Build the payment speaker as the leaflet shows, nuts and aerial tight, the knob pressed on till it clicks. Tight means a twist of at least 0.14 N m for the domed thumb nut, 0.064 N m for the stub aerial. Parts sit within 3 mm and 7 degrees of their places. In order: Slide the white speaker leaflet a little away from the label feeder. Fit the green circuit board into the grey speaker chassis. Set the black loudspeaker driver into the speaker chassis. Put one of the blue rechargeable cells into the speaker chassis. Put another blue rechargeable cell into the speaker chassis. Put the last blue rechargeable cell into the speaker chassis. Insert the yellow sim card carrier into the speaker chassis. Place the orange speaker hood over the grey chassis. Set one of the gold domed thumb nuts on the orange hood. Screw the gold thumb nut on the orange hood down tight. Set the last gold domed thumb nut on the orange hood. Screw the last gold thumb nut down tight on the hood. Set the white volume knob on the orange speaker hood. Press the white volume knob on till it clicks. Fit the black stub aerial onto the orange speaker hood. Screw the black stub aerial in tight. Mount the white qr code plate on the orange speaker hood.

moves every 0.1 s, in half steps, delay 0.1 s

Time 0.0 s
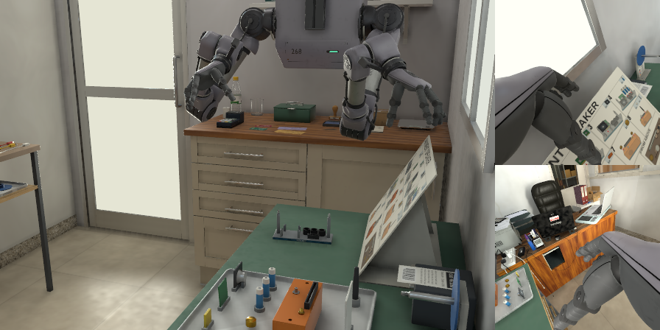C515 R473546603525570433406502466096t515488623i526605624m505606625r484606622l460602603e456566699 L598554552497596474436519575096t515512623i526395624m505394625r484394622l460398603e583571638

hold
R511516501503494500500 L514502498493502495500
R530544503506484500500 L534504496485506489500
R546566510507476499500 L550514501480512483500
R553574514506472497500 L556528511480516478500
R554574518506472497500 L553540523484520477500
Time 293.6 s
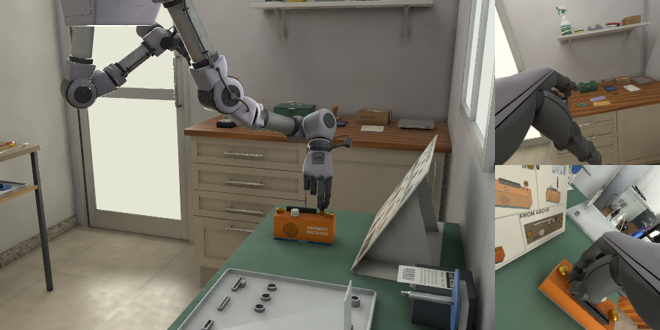C515 R549612568500600500488500401003t514537624i521553625m505558625r488543556l472540551e481538562 L452525711558577527487541410096t515513623i526394624m505393625r484394622l460398603e368544633

Rt507526489
R493500501501500499500t505519493i499492497m500490495
Rt501506499i500498499m500497499
Rt500499500i500501500m500501500
hold
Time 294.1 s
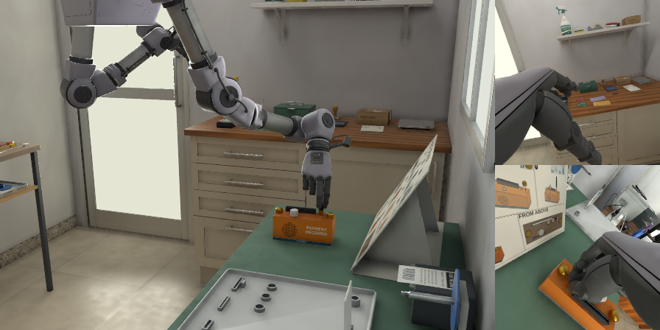C515 R549612568501600500488500401005t513537624i521554625m505558625r488543556l472540551e480539562 L452525711558577527487541410096t515513623i526394624m505393625r484394622l460398603e368544633

Rt500499500i500501500
Rm500500499
Rt500497500i500504500m500503500
Rt501495500i501508500m500505500r500499503l500499503
Ri501509499m500505500r500499505l500499504
Ri501506500m500501500r500499506l500499504
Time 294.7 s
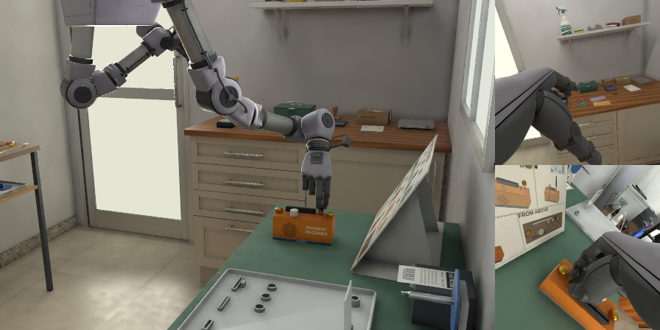C515 R548612568500600500488500401015t514532624i522561625m505563625r488542557l472539553e480539562 L451525711558577527487541410096t515513623i526394624m505393625r484394622l460398603e368544633

R503500500500492500500t501499500i500502500r500499506l500499505
R501500501500464500500i500499501r500499505
R499500501500434500500l500499503
R497502500500412500500
R499500501500402500500r500500501l500500501
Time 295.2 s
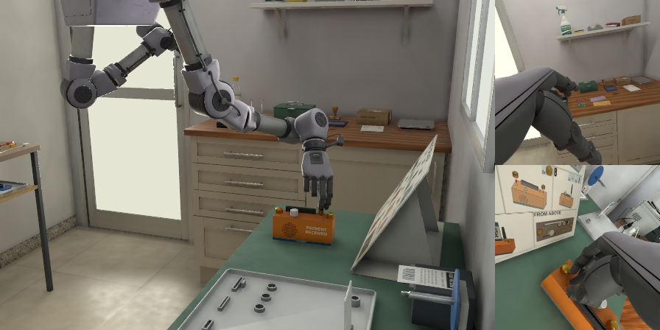C515 R548612568500600500522500402018t515530624i522564626m505564625r489540565l473538559e470543557 L451525711558577527487541410096t515513623i526394624m505393625r484394622l460398603e368544633

R499500501500398500500
R499500501501400499500
R499498499501408499500
R499498499501424499500t500501500i500497500m500498500
R500498500500456497500t500504500i499494500m500495500
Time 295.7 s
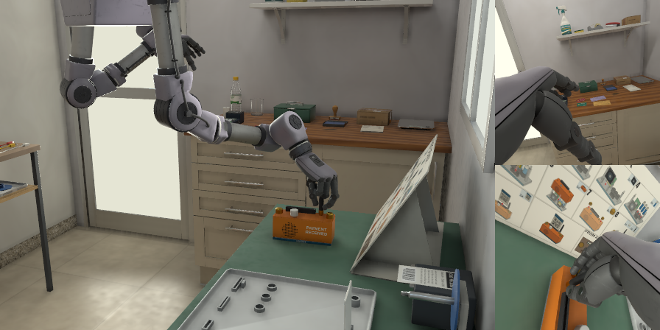C515 R548612568499600500590501456018t515530624i522563626m505563625r489540566l473538559e454546541 L451525711558577526487541410096t515513623i526394624m505393625r484394622l460398603e368544633

hold
Rt500504500i499494499m500495500
Rt500504500i499494500m500498500
Rt500504500i499495500m500501500
Rt500500499i500498500m500499500
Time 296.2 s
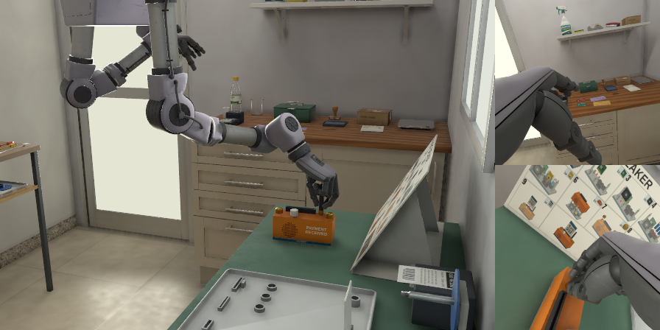C515 R548612568500600500595500467007t515535625i521555626m505559626r489540566l473538559e453546540 L451525711558577527487541410096t515513623i526394624m505393625r484394622l460398603e368544633

Rt501510496i500495497m500493497r500500499l500500499
Rt502518493i499491496m500489495r500500497l500500497
Rt502519493i499491496
R500500500r500500497l500500498
R500504500m500490495r500500497l500500498
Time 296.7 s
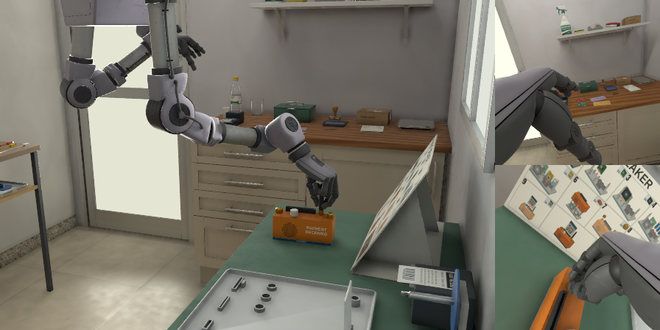C515 R548612568500600500594500467003t515537623i521553625m505557625r489540563l473538557e453546540 L451525711558577527487541410096t515513623i526394624m505393625r484394622l460398603e368544633

R499506499501508501500t502518493l500500498
R499504499501540501500t502520492i499491496m500489495r500500497l500500498
R499504499500572500500t503522491i499490496m500488495l500501498
R500506500500586500500t504525489i499489495m500487493r500501497l500501498
R499504499499582501500m500485493l500501498
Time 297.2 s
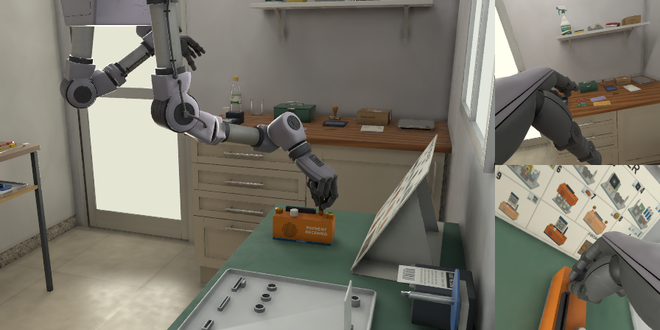C515 R548612568500600501577500436002t513537623i521551624m505558625r489541559l473538554e459546549 L452525711558577527487541410096t515513623i526394624m505393625r484394622l460398603e368544633

R497504497499548501500t506526489i499492496r500501498l500501498
R496504498499516501500m500484492r500501498
Rt508526489i500495498m500483492l500501499
hold
R496504498500496500500
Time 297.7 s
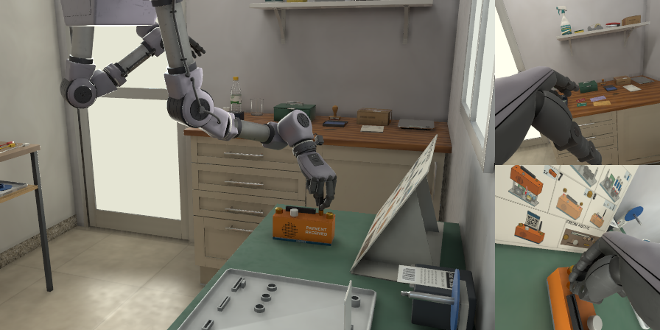C515 R549612568501600500555500416001t513538623i521549623m505559626r488542556l472540551e464545553 L452525711558577527487541410096t515513623i526394624m505393625r484394622l460398603e368544633

R496502498501480501500
R496500498501468501500t504518493i500496498m500487494
R497500500500476500500t500505499i500499500m500496499
R497500500t499499500i500501500m500501500
Rt499499500
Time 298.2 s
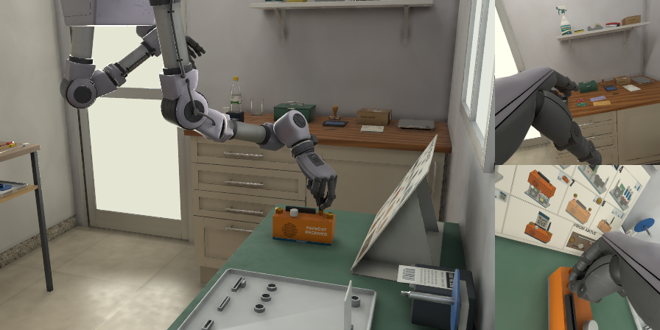C515 R548612568500600500568500427002t515538624i521549624m505559626r488542556l472540551e460545550 L452525711558577527487541410096t515513623i526394624m505393625r484394622l460398603e368544633

Rt499499499i500501499
Ri500501500m500500499
Rt499497499i500503500m500503499
Rt500494500i501510501m500505499r500499503l500499503
Rt501495501i501514501r500498506l500499504
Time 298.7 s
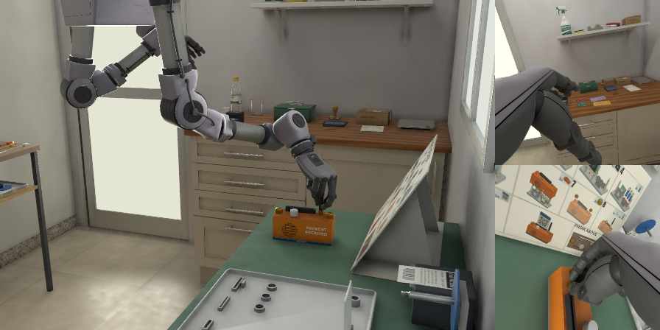C515 R548612568500600500568500427007t514535623i521552623m505563625r488542556l472540551e460545550 L451525711558577527487541410096t515513623i526394624m505393625r484394622l460398603e368544633

Ri501514502m500501500r500497506l500499504
R501494499i501507501m500498500r500499506l500499504
R503470500t501499501i500500501r500500504l500499504
R500444500r500501503
R499428501i500497500l500499502
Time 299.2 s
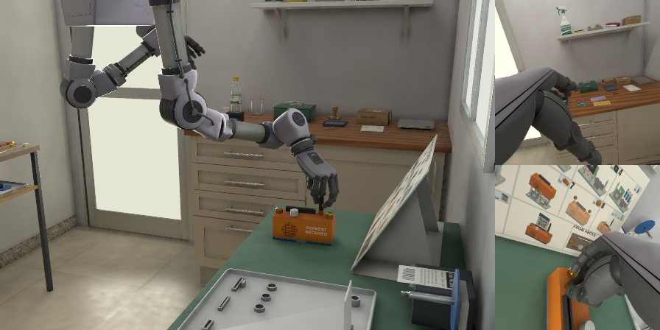C515 R548607568500600500568500427019t515530624i522565625m505564625r489540564l473538558e459546549 L451525711558577527487541410096t515513623i526394624m505393625r484394622l460398603e368544633

R499424499r500500501
R502420490499500499500
R503426473496500496500
R502450439491498490500
R499470406484496482500
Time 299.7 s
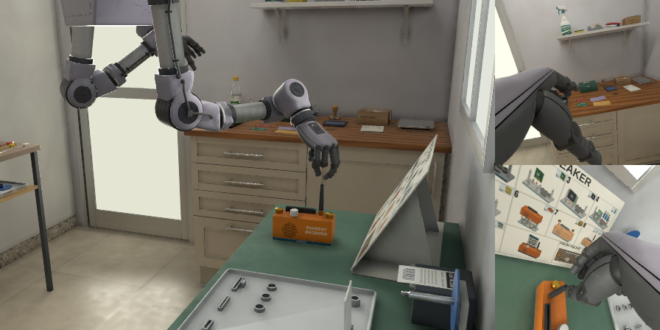C515 R548587564503600499568497427019t515530625i522563625m505564625r489540566l473537559e456546544 L451525711558577527487541410096t515513623i526394624m505393625r484394622l460398603e368544633

R499486388481496479500
R500494384481496479500
R502502383481496479500
R500510384483496478500
R499516385483496478500
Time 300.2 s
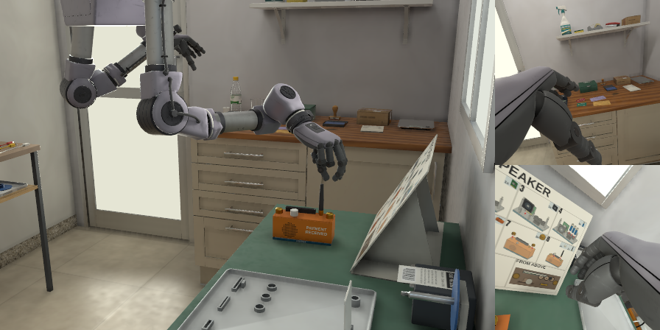C515 R550585533522596483568472432018t515530625i522563625m505564625r489540566l473537559e450542514 L451525711558577526487541410096t515513623i526394624m505393625r484394622l460398603e368544633

R500518398483496481500
R501518418485496484500
R500512443492498488500
R499506472
R500502492499500499500
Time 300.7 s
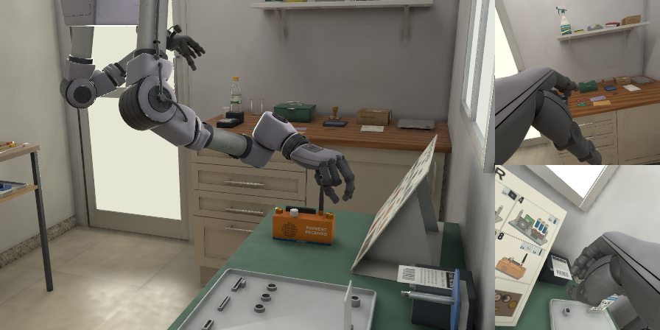C515 R550589510537589473565455439018t515530625i522563625m505564625r489540566l473537559e449535498 L451525711558577526487541410096t515513623i526394624m505393625r484394622l460398603e368544633

hold
hold
B499499500
B493495500
B482487500
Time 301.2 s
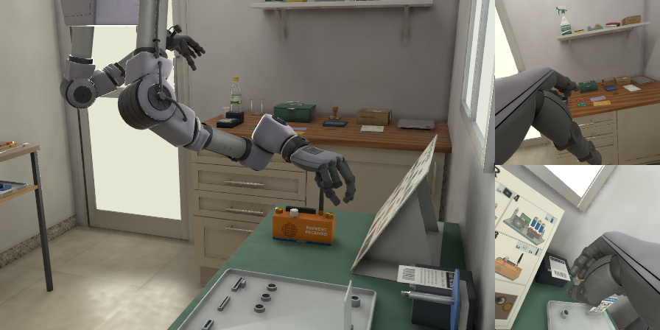C515 R550589510537589473565454439018t515530625i522563625m505564625r489540566l473537559e449535497 L451525711558577527487541410096t515513623i526394624m505393625r484394622l460398603e368544632

B471479500
B461472500
B454467500
B451465500
B453466500
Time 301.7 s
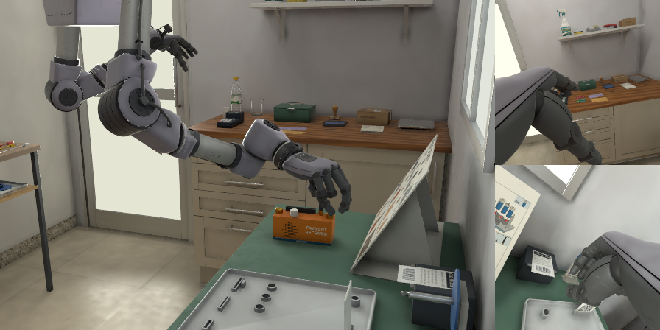C515 R543589487537589473565454439018t515530625i522563625m505564625r489540566l473537559e441535472 L444525688557577526487541410096t515513623i526394624m505393625r484394622l460398603e360544607

B455468500
B463473500
B472479500
B483488500
B493495500
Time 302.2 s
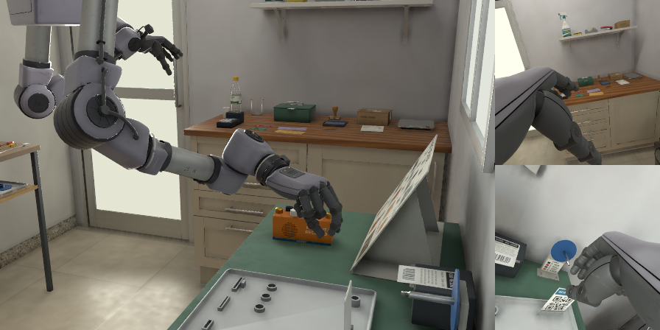C515 R535589463537589473565454439018t515530625i522563625m505564625r489540566l473537559e433535450 L436525664558577527487541410096t515513623i526394624m505393625r484394622l460398603e353544585

hold
hold
hold
hold
hold
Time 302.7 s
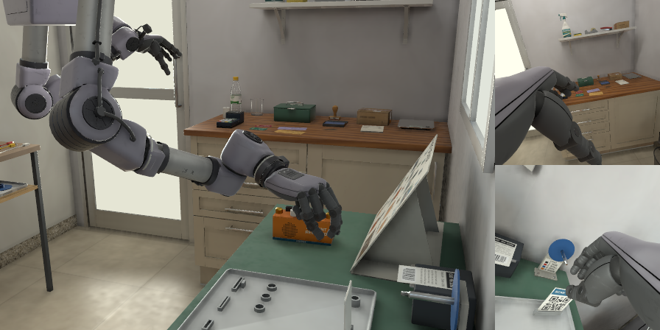C515 R535589463537589473565454439018t515530625i522563625m505564625r489540566l473537559e433535450 L436525664558577527487541410096t515513623i526394624m505393625r484394622l460398603e353544585

R500500497500498500500
R500506479496486501500
R497512457494472503500
R493520439490462504500
R495526435490456504500
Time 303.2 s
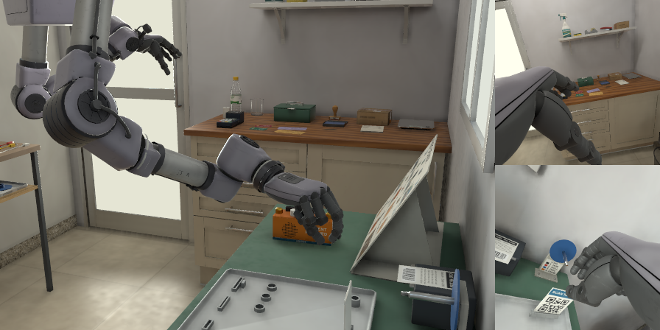C515 R534591456540588475573453450018t515530625i522563625m505564625r489540566l473537559e433527439 L436525664558577526487541410096t515513623i526394624m505393625r484394622l460398603e352544586

R496526445493462504500
R496520460496474504500
R498512480497486503500
R499504493
hold
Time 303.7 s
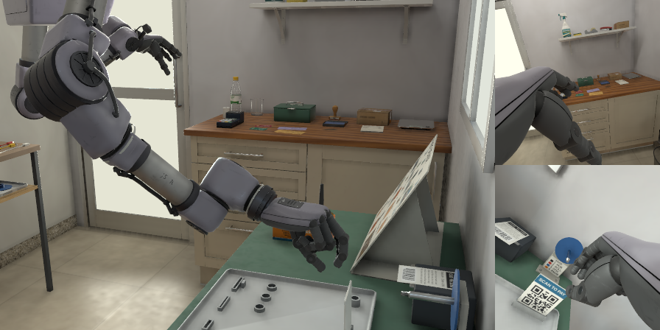C515 R534596446543588480584453474018t515530625i522563625m505564625r489540566l473537559e436518429 L436525664558577527487541410096t515513623i526394624m505393625r484394622l460398603e352544585

hold
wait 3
R500500503
hold
hold
hold
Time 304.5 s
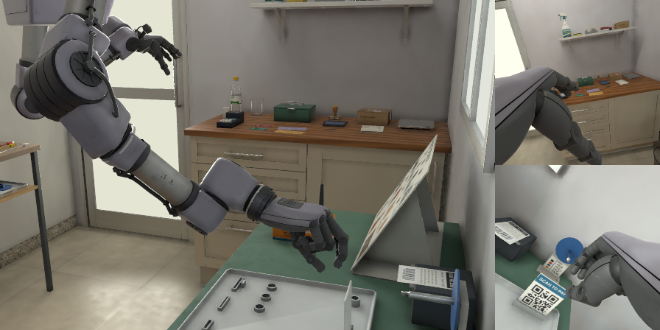C515 R534596446543588480584453473018t515530625i522563625m505564625r489540566l473537559e435518429 L436525664558577527487541410096t515513623i526394624m505393625r484394622l460398603e353544585

R521508497512500522500
R543518494522500545500
R554522494524500554500
R545532497524500554500
R530536500518500538500
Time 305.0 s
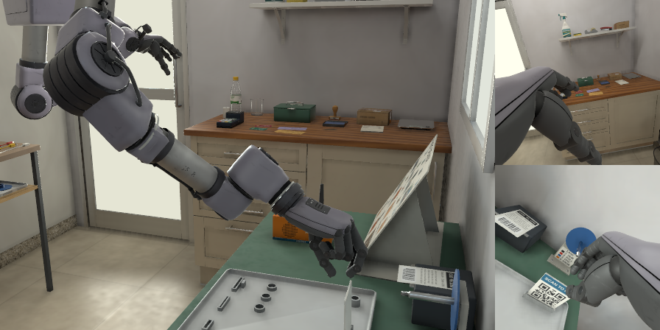C515 R541601445513599494594486469018t515530625i522563625m505564625r489540566l473537559e449515428 L436525664558577527487541410096t515513623i526394624m505393625r484394622l460398603e353544585

R511532501508500517500t500501500
R497534500t500505500i500497500m500496500
R497532500t500506500i500496500
R500522500t500506500i500496500m500496500
R500510500500500500500t500505500i500496500m500495500
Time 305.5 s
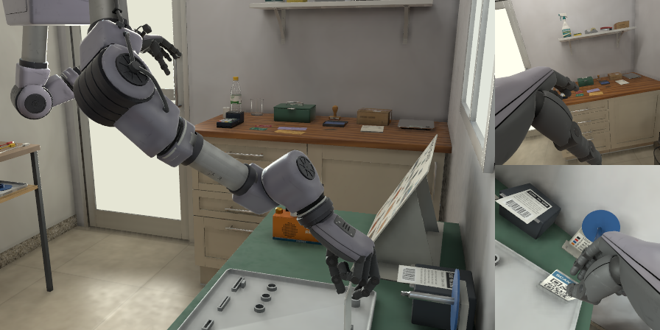C515 R543610446500600500595500468010t515535625i522560625m505560625r489540566l473537559e451522434 L436525664558577527487541410096t515513623i526394624m505393625r484394622l460398603e353544585

Rt500505500i500496500
Rt500505500i500495500m500495500
Rt500505500i500495500m500495500
Rt500501500i500495500m500499500
Rt500506498i500499499m500499499
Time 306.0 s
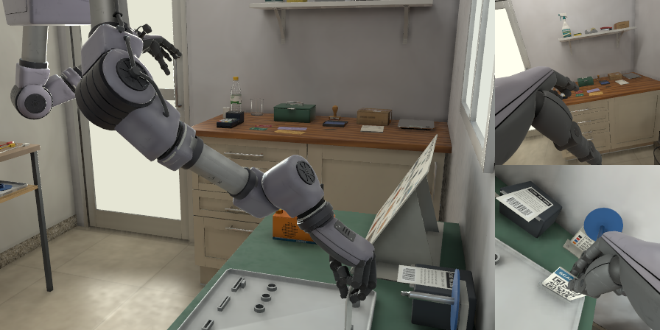C515 R544610446500600500595500469000t515539625i521555626m505555626r489540566l473537559e451522434 L436525664558577527487541410096t515513623i526394624m505393625r484394622l460398603e352544585

Rt501512495i500497498m500497497r500500498l500501498
Rt502517493i500495497m500494496r500500497l500500497
Rt502515494i499493497m500493497r500500497
R501490499r500500497l500500498
R501464499i499492497r500500497l500500498
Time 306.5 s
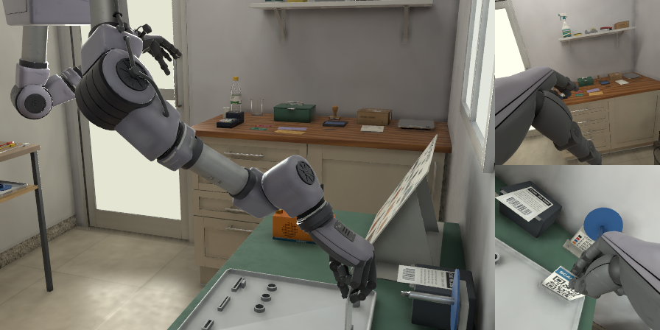C515 R543610446500600500595500469000t515542624i521555625m505555625r489540563l473537557e451521434 L436525664558577527487541410096t515513623i526394624m505393625r484394622l460398603e352544585

R501438507499498499500r500500497l500500498
R499428525497494497500
R496434552494490497500r500501497l500501498
R493450587493484495500
R491466613492478494500
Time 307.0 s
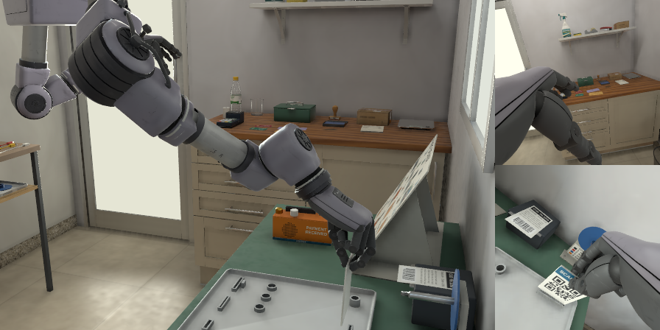C515 R543594454503600497597497474000t515542624i521555625m505555625r488541558l473538554e452513426 L436525663558577527487541410096t515513623i526394624m505393625r484394622l460398603e352544585

R489474623490474495500r500501498l500501498
R491476624492470497500
R493478624496466498500
R494482621499464501500
R492484623501460504500
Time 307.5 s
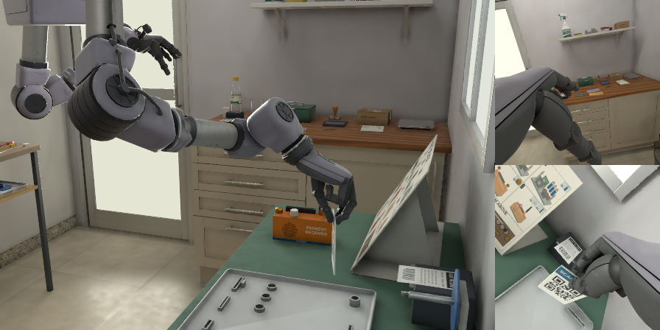C515 R540587486508599492600492501000t515542624i521555625m505555625r488542556l472539551e444533447 L436525664557577527487541410096t515513623i526394624m505393625r484394622l460398603e353544585

R492484623503456506500
R492486623506454503500
R491490621506450500500
R491492624506446497500
R494494621507444496500
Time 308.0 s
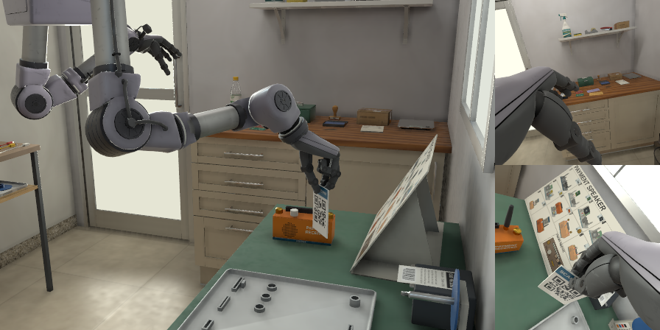C515 R538583520508600498590494543000t515542624i521555625m505555625r488542556l472539551e443543471 L436525664557577527487541410096t515513623i526394624m505393625r484394622l460398603e353544585

R492496623506440497500
R491498618504440499500
R494500621503438503500
R494502619500438506500
R495502620500438506500
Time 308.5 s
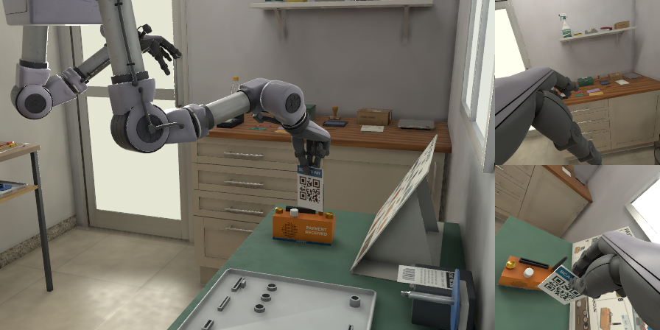C515 R535583554507600506553491584000t515542624i521555625m505555625r488542556l472539551e451545496 L436525664557577527487541410096t515513623i526394624m505393625r484394622l460398603e353544585

R495508602500446506500
R497522565498466504500
R499530528499484501500
R498522504
Rt502513495m500493496r500501500l500501499
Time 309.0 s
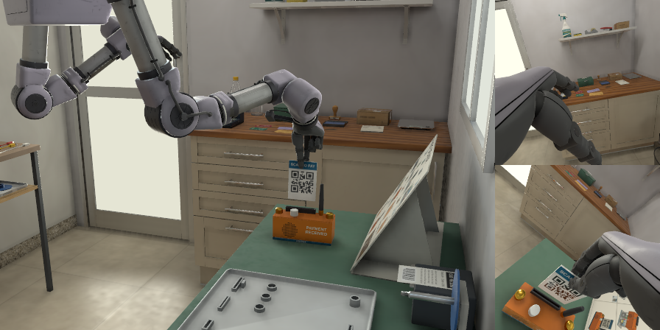C515 R534587573502600506522494597000t515542624i521555625m505555625r488542556l472539551e459542509 L436525664558577527487541410096t515513623i526394624m505393625r484394622l460398603e353544585

hold
R499500499
R499502499
R497506500499504499500
R497508500497506500500
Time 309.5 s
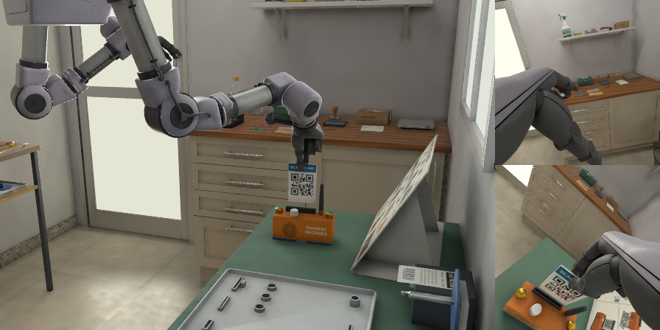C515 R534588573502600506523493597000t515542624i521555625m505554625r488543556l472540550e458542509 L436525664558577527487541410096t515513623i526394624m505393625r484394622l460398603e352544585

R497510500
R500510500
R500510500
R500510500
R501510499
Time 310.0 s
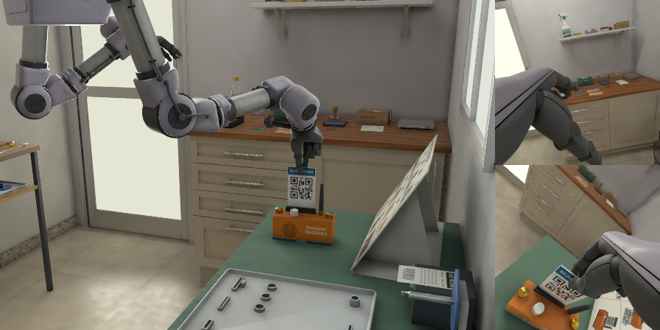C515 R534590573502600505525494597000t515542624i521555625m505554625r488543556l472540550e458542510 L436525664558577527487541410096t515513623i526394624m505393625r484394622l460398603e352544585

R501510499
R500512500
R497512500
R500508500
R500508500
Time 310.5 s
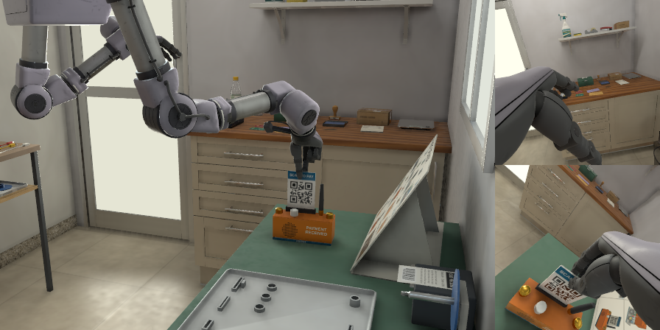C515 R534593573502600505525494597000t515542624i521555625m505554625r488543556l472540550e458542509 L436525664558577527487541410096t515513623i526394624m505393625r484394622l460398603e352544585

R500506500
hold
hold
R501500501499502499500
R501500501499516499500
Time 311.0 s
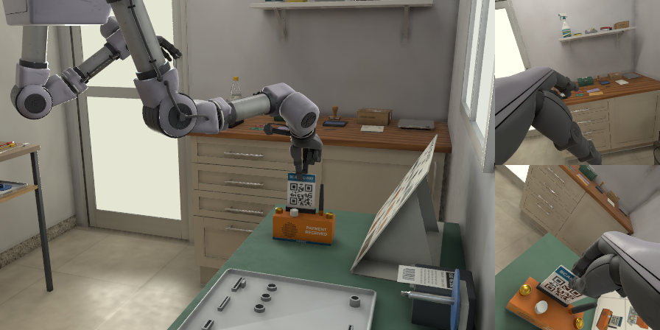C515 R534594573502600505525495597000t515542624i521555625m505554625r488543556l472540550e458542510 L436525664558577527487541410096t515513623i526394624m505393625r484394622l460398603e352544585

R501500504500528500500
R500500503500520500500
R501498501501508499500t502510497i500494498m500495498
Rt501503499i500498499m500498499
R500500500500500500500t501500500i500501500m500500499
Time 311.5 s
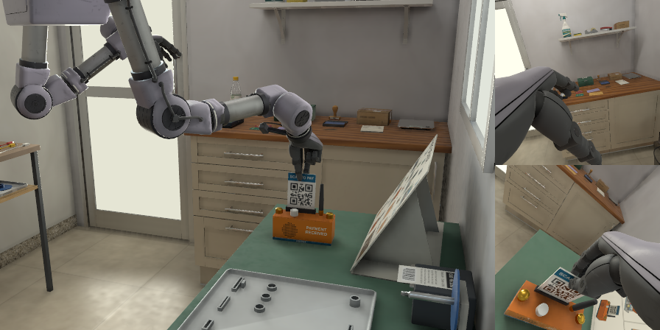C515 R534594574503600505538494592000t515541624i521554625m505556625r488543556l472540550e454543511 L436525664558577527487541410096t515513623i526394624m505393625r484394622l460398603e353544585

hold
Rt500500499i500501500m500501500
Rt500499500i500501500
Rt500497500i500503500m500503500
Rt500491500i501507500m500507500r500499503l500499503
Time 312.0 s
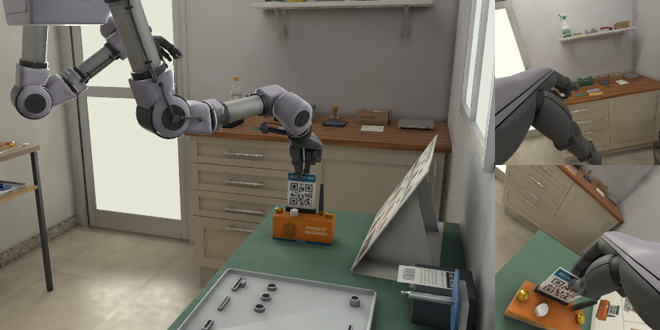C515 R534594574503600505538494592003t515539624i521556625m505557625r488543556l472540550e454543511 L436525664558577527487541410096t515513623i526394624m505393625r484394622l460398603e352544585

Rt500490500i501508500m500508500r500499505l500499504
Rt500493500m500505500r500499505l500499504
Ri500502500m500501500r500499505l500499505
Rr500499505l500499504
Rr500499504l500499504
